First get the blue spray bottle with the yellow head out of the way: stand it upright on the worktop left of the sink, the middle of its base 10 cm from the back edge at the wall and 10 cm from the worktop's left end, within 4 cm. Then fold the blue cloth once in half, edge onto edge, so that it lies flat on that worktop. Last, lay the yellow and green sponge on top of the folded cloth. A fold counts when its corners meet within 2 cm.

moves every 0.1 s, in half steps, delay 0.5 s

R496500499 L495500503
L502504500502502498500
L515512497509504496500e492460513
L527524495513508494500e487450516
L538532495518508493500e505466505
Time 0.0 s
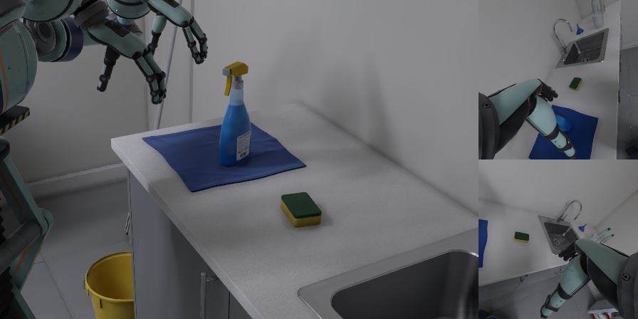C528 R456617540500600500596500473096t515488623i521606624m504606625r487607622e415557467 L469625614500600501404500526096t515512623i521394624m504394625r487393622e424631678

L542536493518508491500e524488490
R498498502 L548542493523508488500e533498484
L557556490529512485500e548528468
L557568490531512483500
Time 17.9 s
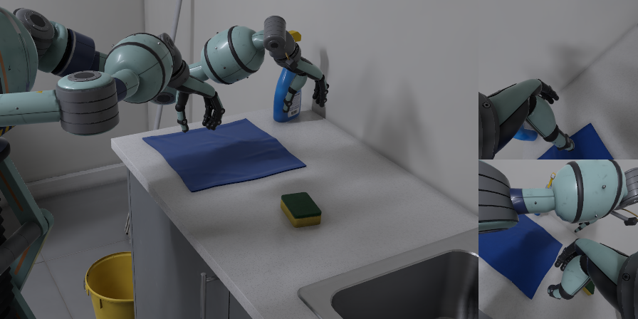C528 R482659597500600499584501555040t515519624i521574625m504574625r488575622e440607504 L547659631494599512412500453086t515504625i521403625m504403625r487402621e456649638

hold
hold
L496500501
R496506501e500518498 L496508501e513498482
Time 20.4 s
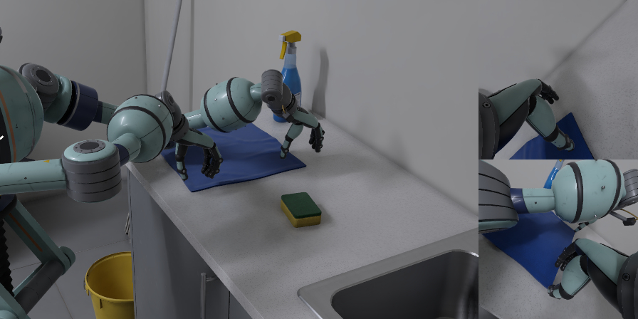C528 R482691597500600499584501555040t515519624i521574625m504574625r488575622e440639504 L547691632494599513412500453086t515504625i521403625m504403625r487402621e456680638

Le508470512
Le507464518
L496498501e509460516
Le510460514
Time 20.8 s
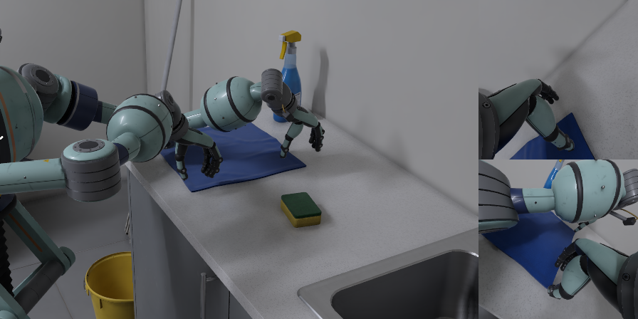C528 R482691597500600499584500555040t515519624i521574625m504574625r488575622e440638504 L547691632494599513412500453086t515504625i521403625m504403625r487402621e456680638

Le510460510
Le511462504
Le510464502
Le510464500
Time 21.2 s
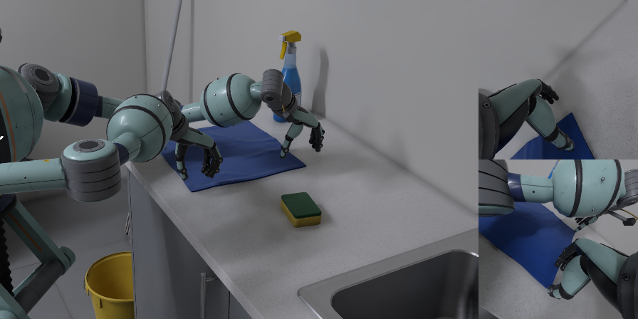C528 R482691597500600499584500555040t515519624i521574625m504574625r488575622e440638504 L547691631493599513412500453086t515504625i521403625m504403625r487402621e455674645

Le513466496
Le513464494
Le514464492
Le514464490
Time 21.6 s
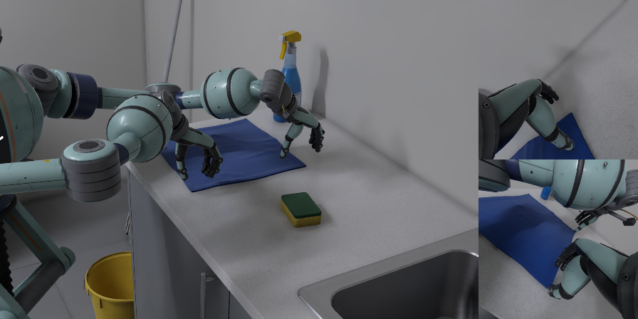C528 R482691597500600499584500555040t515519624i521574625m504574625r488575622e440638504 L547691631494599513412500453086t515504625i521403625m504403625r487402621e454665650

Le515472486
Le515468486
Le515470484
Le513470484
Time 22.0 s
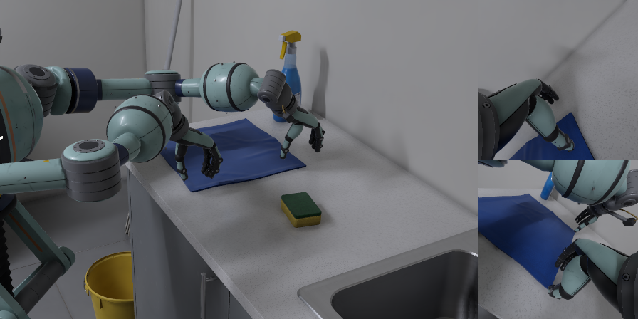C528 R482691597500600499584500555040t515519624i521574625m504574625r488575622e440638504 L547691632493599513412500453086t515504625i521403625m504403625r487402621e454657654

Le518468481
Le518470481
Re500512498 Le516474477
hold
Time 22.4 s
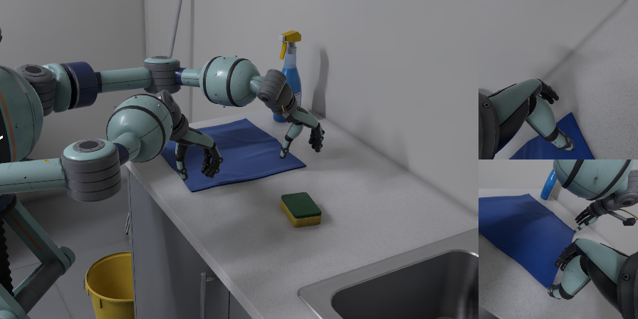C528 R482691597500600499584501555040t515519624i521574625m504574625r488575622e440639504 L547691632494599513412500453086t515504625i521403625m504403625r487402621e453650656

hold
hold
hold
hold
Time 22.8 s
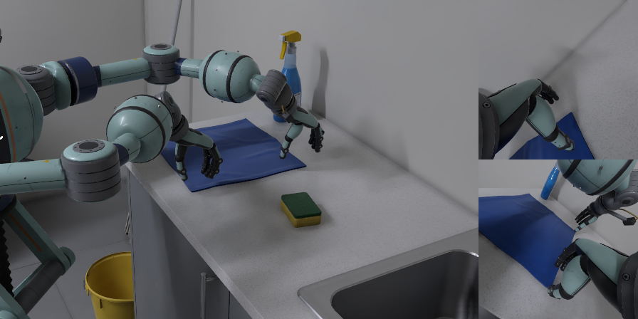C528 R482691597500600499584500555040t515519624i521574625m504574625r488575622e440638504 L547691631494599512412500453086t515504625i521403625m504403625r487402621e453642657

R496506499 L496508501t500498500i500502500m500502500r500503500
R494514499 L498516502t500495500i500506500m500506500r500506500
R494522499 L500520502500498500500t500492500i500508500m500509500r500509500
R494524499502498500500 L500520502t500490500i500510500m500510500r500511500
R494522499e503534494 L498520502t500489500i500510500m500511500r500511500
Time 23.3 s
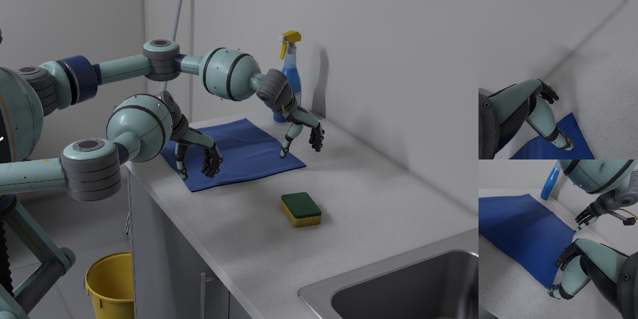C528 R482691597500600499584500555040t515519624i521574625m504574625r488575622e440638504 L547691632494599512412500453086t515504625i521403625m504403625r487402621e453642657

R494518499e503536494 L496518501t500490500i500511500m500511500r500511500
R496514501e500536498 L498514502t500490500i500511500m500511500r500505500e521504475
R496514501e500532500 L498512502t500492500i500505500m500505500r500505500
R498508502e500524502 L498506500t500498500i500504500m500504500r500504500
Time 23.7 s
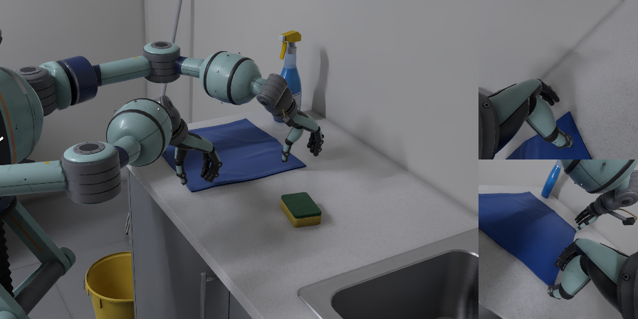C528 R481695597500600500583500555040t515519624i521574625m504574625r488575622e440640503 L548695632493599512412500452069t515496625i521411626m504411625r487412621e453643656

R498510500 L496512499t500497500
Li500502500r500504500
Lt501489498i500507499m500504499r500506500
Ri500501500 Lt502482497i500512498m500506499r500507500
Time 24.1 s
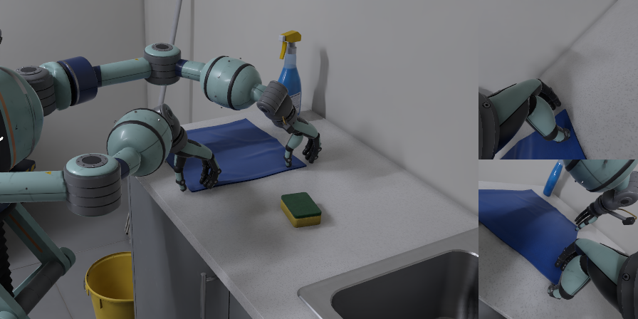C528 R481698597500600501583500556040t515519624i521574625m504574625r488575622e440646503 L548698632494599512412500452046t515485625i521424626m504424625r487421621e454643656

Lt501498500i501500500m500499500r500498500
Lt502502501i501495501
Lt502505501i501491501
Li500493501
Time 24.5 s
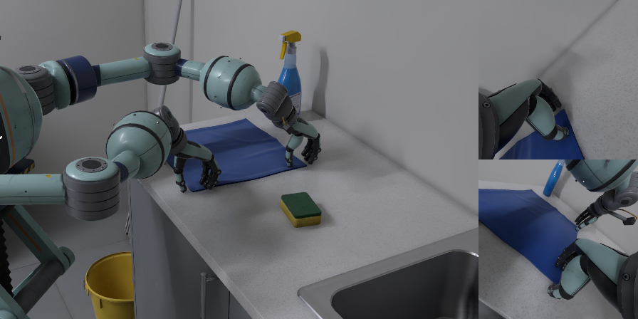C528 R481699597500600501583499556040t515519624i521574625m504574625r488575622e440647503 L548699632494599512412500452042t514483624i521426625m504426625r487427621e454644656

Rt500502500i500499500r500498500 Lt502499500i500499500m500502500r500502500
Rt500505500i500496500m500496500r500495500 Lt501495500i500504500m500505500r500505500
Rr500495500
Rt500504500i500496500m500495500r500495500 Li500505500m500505500r500505500
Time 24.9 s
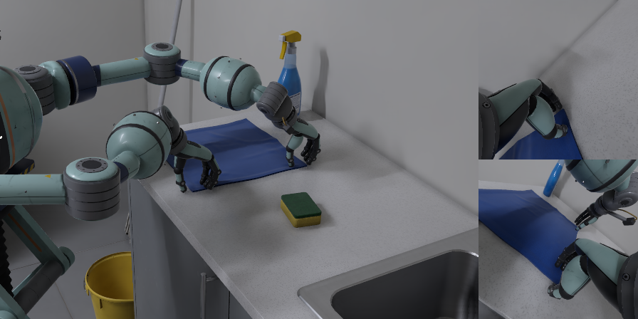C528 R481699597501600501583499556040t515519624i521574625m504575625r488575622e440647503 L548699631494599512412500452037t514479624i521428625m504426625r487426622e454644656

Rt500504500i500496500m500495500r500495500 Lt501499500i500505500m500505500r500505500
Ri500496500r500495500 Li500505500m500505500r500505500
Rt500504500i500495500m500495500r500495500 Li500505500m500505500r500505500
Rt500504500i500495500m500495500r500495500 Li500506500m500505500r500505500
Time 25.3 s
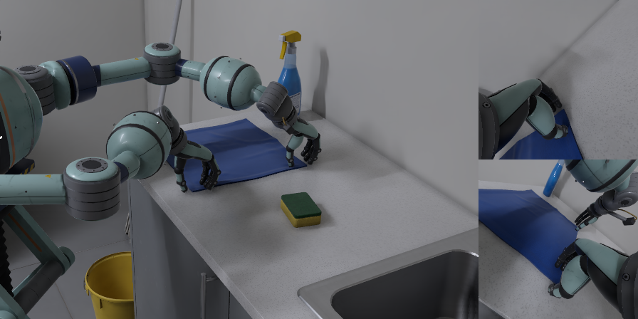C528 R481699597501600501583499556035t515523624i521572625m504573625r488571622e440647503 L548699631494599512412500452036t514480625i521428625m504430625r487429621e454644656

Rt500504500i500494500m500495500r500495500 L496510501500500502500i500506500m500505500r500505500
Rt500504500i500494500m500497500r500495500 Li500507500m500505500r500505500
Rt500504500i500493499m500500499r500495500 Li500508499m500505500r500505500
R494508499t500504500i500492499r500495500 Li500509499m500505500r500505500
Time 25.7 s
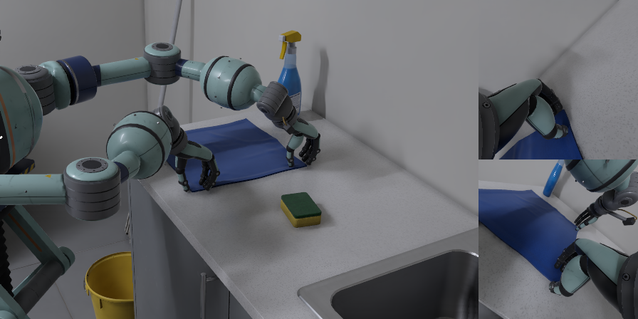C528 R482699597501600501583499556028t515527624i521570626m504570625r488565622e440647503 L548699632494599512412501452032t514481625i521432626m504436625r487435622e454644656

Rt500504500i500497499r500495500 Li500509499m500505500r500505500
Rt499504500r500494500 Li500507500m500505500r500505500
Rt499504500m500501500r500494500 L495510503i500507500m500505500r500505500
Rt500504500i500498500r500494500 Li500509499m500506500r500505500
